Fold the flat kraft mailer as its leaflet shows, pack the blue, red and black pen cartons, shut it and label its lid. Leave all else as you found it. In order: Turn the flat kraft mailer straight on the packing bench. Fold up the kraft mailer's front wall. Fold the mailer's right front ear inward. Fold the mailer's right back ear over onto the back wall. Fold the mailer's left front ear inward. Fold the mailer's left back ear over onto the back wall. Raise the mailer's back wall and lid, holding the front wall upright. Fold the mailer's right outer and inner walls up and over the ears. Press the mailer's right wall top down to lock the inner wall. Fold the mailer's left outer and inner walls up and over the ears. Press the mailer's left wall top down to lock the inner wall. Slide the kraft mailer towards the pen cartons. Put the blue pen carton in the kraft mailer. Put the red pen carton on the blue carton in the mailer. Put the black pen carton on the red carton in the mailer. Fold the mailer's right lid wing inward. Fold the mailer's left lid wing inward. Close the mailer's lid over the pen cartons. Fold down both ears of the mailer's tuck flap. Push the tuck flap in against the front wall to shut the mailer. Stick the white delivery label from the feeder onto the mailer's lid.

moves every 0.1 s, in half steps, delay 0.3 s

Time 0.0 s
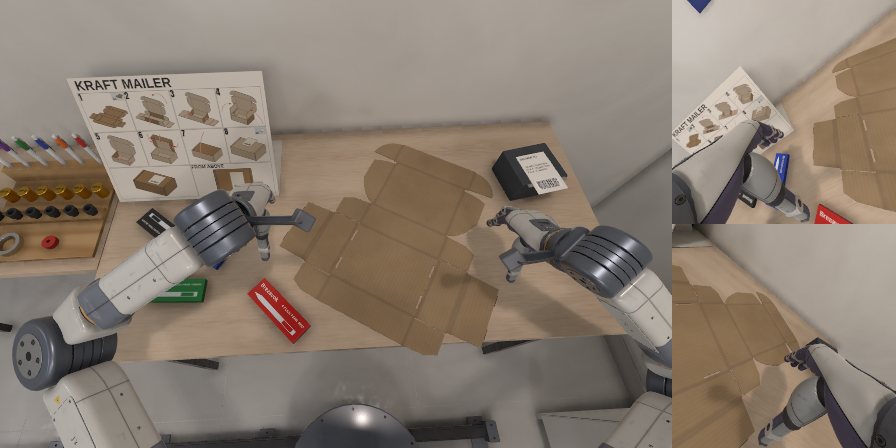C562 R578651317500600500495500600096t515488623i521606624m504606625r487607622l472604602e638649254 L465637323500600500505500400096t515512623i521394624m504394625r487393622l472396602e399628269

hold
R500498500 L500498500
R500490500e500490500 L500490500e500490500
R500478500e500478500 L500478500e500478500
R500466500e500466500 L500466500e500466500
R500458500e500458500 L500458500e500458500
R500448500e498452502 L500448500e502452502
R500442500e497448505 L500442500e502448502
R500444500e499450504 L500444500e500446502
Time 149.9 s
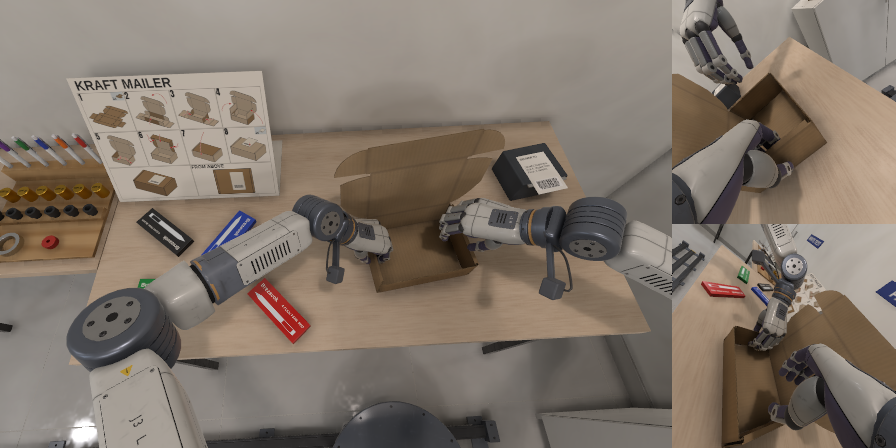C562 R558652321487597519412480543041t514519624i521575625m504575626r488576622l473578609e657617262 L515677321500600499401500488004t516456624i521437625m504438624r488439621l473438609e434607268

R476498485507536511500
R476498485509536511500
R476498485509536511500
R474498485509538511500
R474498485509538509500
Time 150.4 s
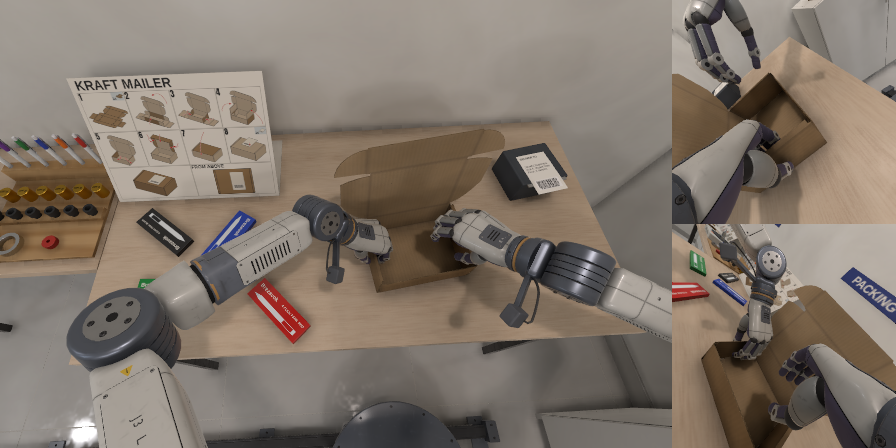C562 R552652317485594529431469566041t514519624i521575625m504575626r488576622l473578609e652628257 L515677321500600499401500488004t516456624i521437625m504438624r488439621l473438609e434607268

R474500485509538509500
R476498485509538509500
R476500485509536511500
R474498485509536511500
R474500485509536509500e426540475
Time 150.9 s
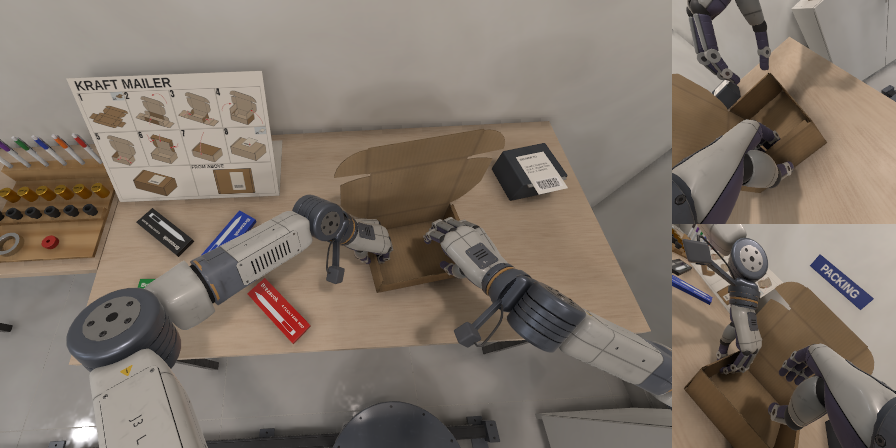C562 R546651314487591540458458581041t515519624i521575625m504575626r488576622l473578609e639644251 L515677321500600499401500488004t516456624i521437625m504438624r488439621l473438609e434607268

R479498487507530507500e440528483
hold
R498500500
R500502502500500500500
hold
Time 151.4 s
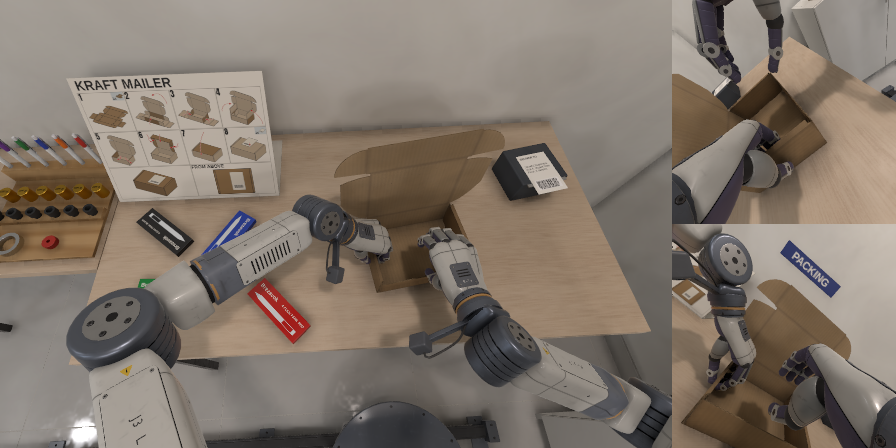C562 R541650311492587549484451586041t515519624i521575625m504575626r488576622l473578609e622655244 L515677321500600499401500488004t516456624i521437625m504438624r488439621l473438609e434607268

R500500500t501500500i500501500
Rt516506500i501511500m500505501r500501500
Rt541527493i502532496m500526503r499512501l499504500
Rt552548477i504554483m500549497r497535498l496513498
Rt537564461i504551477m500564482r496553487l491531488
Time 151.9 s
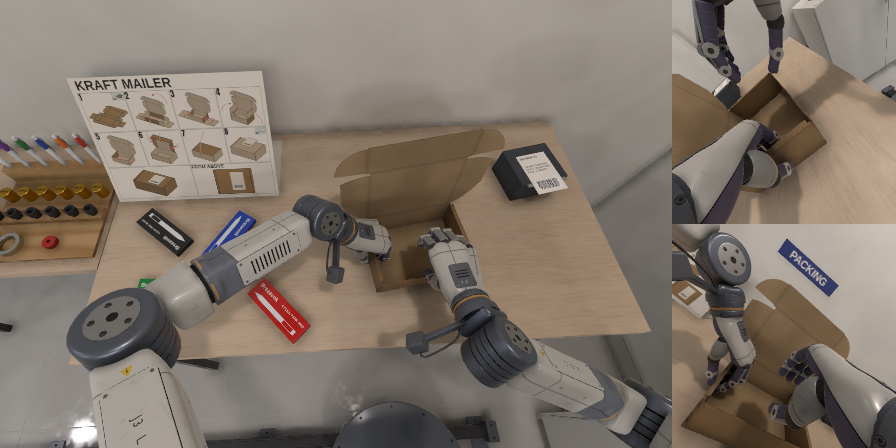C562 R541650311492587549487450586041t515519624i521576625m504575626r488576622l473578609e621655244 L515677321500600499401500488004t516456624i521437625m504438624r488439621l473438609e434607268

Rt502564454i504536477m501548479r496554477l490534482
Rt488542469i502515487m501529480r497534479l492527482
Rt492516487i501505496m500507494r499510492
Rt498499501i496490510m500494505r500497501l498508493
Rt498485511i491461525m499455520r501473515l500496504 Lt499491497m500503499r499501500
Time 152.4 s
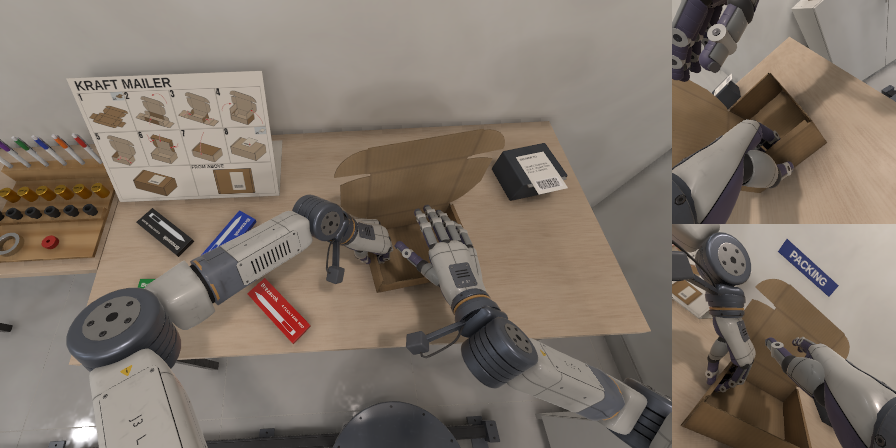C562 R541650311492587549486450586034t568592582i526639602m504645611r483636607l463611596e621655244 L515677321500600499401500488004t516456624i521437625m504438624r488439621l473438609e434607268

Rt487472514i491429527m500411503r504429508l505459516
Rt475461508i495421514m502407465r507407472l514425499
Rt466457497i499447502m502441453r506432450l515429470
Rt475469492i501470495m502481466r503472455l506459460
Rt484482493i500490497r501496481l505489471
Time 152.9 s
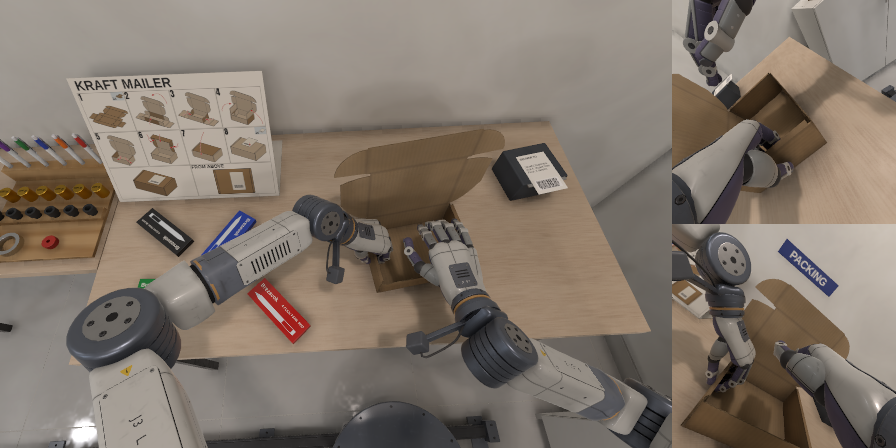C562 R541650311492587549486450586001t556588586i518605624m504603626r484609620l462609597e621655244 L515677321500600499401500488004t515456624i521437625m504438624r487439622l473438609e434607268

Rt493496496i500498499m500499494r500499493l504499492
R494502499t497498498i500498500m500500495r500500496l501500495
R468514496500498500500i500499500
R439528491500496500500i500499500
R415538486500496500500
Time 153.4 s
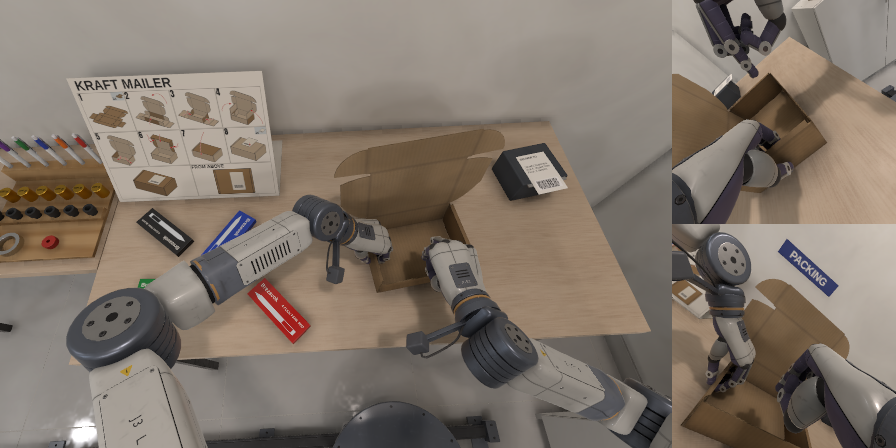C562 R541650311492587549486450586000t522546581i517549625m506543577r490540568l477538563e621655244 L515677321500600499401500488004t515456624i521437625m504438624r487439622l473438609e434607268

R409544485500494500500e436512498
R431550490e458508497
R462550495e485506492
R488536497
hold
